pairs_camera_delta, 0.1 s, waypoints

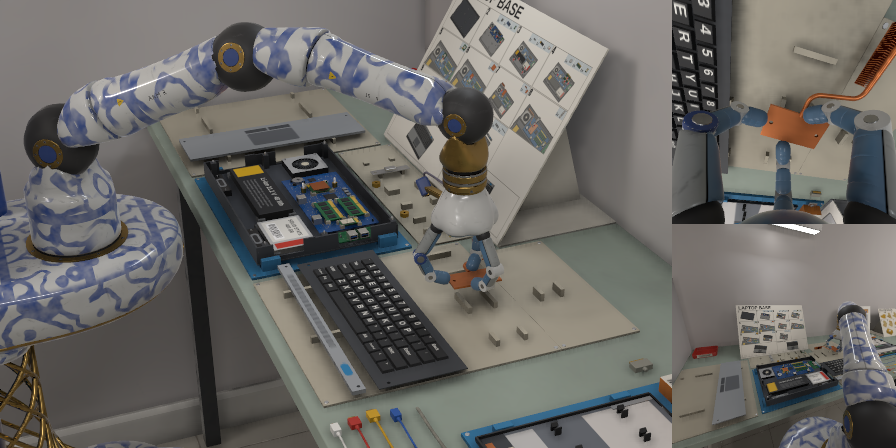R 181 80 1577, 5 88 47, 100 -8 4, 42, tips 0 -28 133, 28 16 135, -24 12 132. Base. Camera 832, -3 -89 -46

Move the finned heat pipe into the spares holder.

position x=+0 y=+1 z=+1 rotation rx=+0.0 ry=+0.1 rz=-0.3 grip=-15 thumb thumb_x=+0 thumb_y=+4 thumb_z=-2 index index_x=-9 index_y=-4 index_z=-4 middle middle_x=+9 middle_y=-2 middle_z=-4 | base forward=+0 left=+0 turn_left=+0.0
